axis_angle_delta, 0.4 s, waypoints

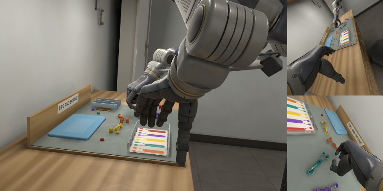R 473 -165 40, 2 3 -100, 76 65 4, 8, tips 18 31 107, 18 63 108, 7 44 74, -10 40 66, -21 39 60. L 349 393 146, 8 -18 -98, -40 89 -20, 96, tips 15 12 123, 21 -106 124, 4 -106 125, -13 -107 122, -28 -104 102. Base. Camera 352 852 313, 10 -97 -21, -99 -11 8

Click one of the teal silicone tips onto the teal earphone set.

right position: -0.4 0.6 -0.4; rotation: -0.59 0.29 0.75 0.1; gripper: 0.1; thumb: 0.0 0.5 0.0; index: 0.0 -0.5 0.0; middle: 0.0 0.0 0.0; ring: 0.0 0.0 -0.1; little: 0.0 0.0 0.0
base: 0.0 0.0 0.0
